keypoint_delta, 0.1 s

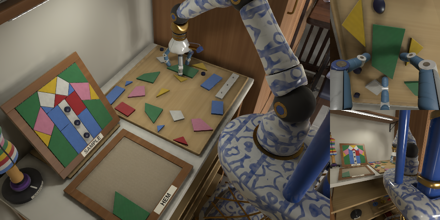R 54 824 1027, 0 100 0, -82 0 -58, 76, tips 0 -46 146, 40 23 146, -40 23 147. Base. Camera 845, -1 73 68, 100 1 0

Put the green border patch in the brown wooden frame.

R500502500494500496506501504t500505500i496498500m504497500 B500500500
